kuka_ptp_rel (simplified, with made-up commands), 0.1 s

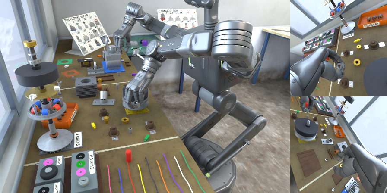R joints 148 83 -106 130 -81 76 -155, 394 -282 205, 0 0 -100, 91 42 0, 11, tips 15 28 124, 15 65 125, 6 43 74, -10 40 66, -21 39 59. L joints 134 27 -115 118 75 -80 110, 494 99 113, 0 0 -100, -94 -34 0, 25, tips 15 -26 124, 24 -65 125, 6 -67 125, -10 -40 58, -21 -40 53. Torso joints 163. Base. Camera 779 758 555, -39 -78 -50, -90 44 1

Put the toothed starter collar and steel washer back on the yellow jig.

R: PTP_REL {A1 0.00, A2 -0.01, A3 -0.01, A4 -0.06, A5 0.01, A6 -0.01, A7 -0.05}
R: GRIP(11.2)
L: PTP_REL {A1 1.06, A2 -2.02, A3 1.80, A4 -0.92, A5 2.43, A6 -1.37, A7 0.36}
L: GRIP(10.0)
